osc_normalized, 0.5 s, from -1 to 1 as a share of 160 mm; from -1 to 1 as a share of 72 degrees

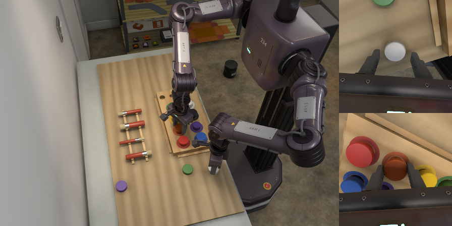R 457 39 66, 0 0 -100, 43 -90 0, 45. L 380 252 51, 0 0 -100, -51 -86 0, 61. Base. Camera 758 803 1204, -20 -59 -78, -95 31 0

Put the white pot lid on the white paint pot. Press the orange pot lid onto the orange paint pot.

[0.000, 0.002, 0.035, 0.000, 0.000, 0.000, -0.01, -0.003, 0.005, -0.046, 0.000, 0.000, 0.000, -0.10, 0.000, 0.000, 0.000]
